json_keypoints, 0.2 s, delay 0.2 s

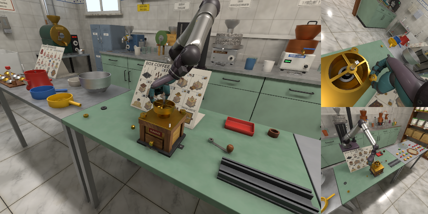R 553 160 140, 0 0 -100, 41 -91 0, 15, tips 7 33 123, 24 61 124, 6 64 125, -10 42 57, -22 41 51. Base. Camera 1068 461 419, -78 -44 -45, -51 86 4
{"arm": {"points": [553.1, 159.5, 259.6, 545.9, 175.5, 139.6, 560.3, 143.9, 139.5], "thumb": [7.1, 33.0, 122.8], "index": [24.2, 60.9, 124.4], "middle": [6.1, 64.4, 124.7], "ring": [-9.7, 41.5, 56.7], "little": [-21.7, 41.4, 51.4]}, "base": [0.0, 0.0, 0.000]}

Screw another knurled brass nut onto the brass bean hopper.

{"arm": {"points": [551.1, 158.6, 259.7, 549.9, 168.6, 139.7, 552.9, 148.2, 139.7], "thumb": [20.1, 60.6, 112.5], "index": [21.7, 47.5, 119.8], "middle": [5.2, 49.5, 118.7], "ring": [-10.7, 42.2, 55.9], "little": [-21.4, 41.5, 51.4]}, "base": [-0.2, -0.2, 0.000]}
